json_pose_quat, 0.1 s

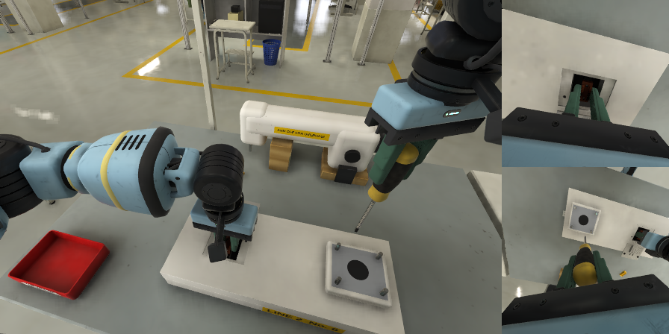R 408 -162 295, 0 0 -100, -32 95 0, 29. L 397 80 65, -1 1 -100, 15 99 1, 18. Base. Head 6 45. Camera 163 8 526, 71 7 -70, 10 -99 0
{"right": {"position": [0.408, -0.162, 0.295], "rotation": [0.001, -0.164, 0.986, 0.001], "gripper": 0.029}, "left": {"position": [0.397, 0.080, 0.065], "rotation": [0.004, -0.077, -0.997, -0.005], "gripper": 0.018}, "base": [0.000, 0.000, 0.000], "head": [0.100, 0.778]}

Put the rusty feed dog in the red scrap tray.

{"right": {"position": [0.408, -0.161, 0.295], "gripper": 0.000}, "left": {"position": [0.398, 0.080, 0.064], "rotation": [0.004, -0.074, -0.997, -0.006], "gripper": 0.000}}
